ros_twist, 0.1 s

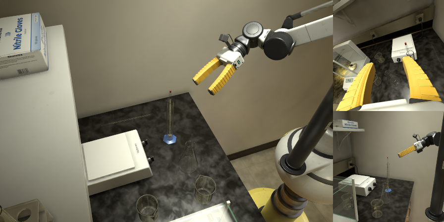R 273 436 1237, -28 83 -48, 96 19 -23, 74. Camera -352 789 1860, 65 -22 -73, -33 -94 0

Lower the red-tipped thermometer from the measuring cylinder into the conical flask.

twist: {linear: {x: 0.092, y: 0.126, z: -0.031}, angular: {x: -0.39, y: -0.46, z: -0.36}}
gripper: {position: 0.068}
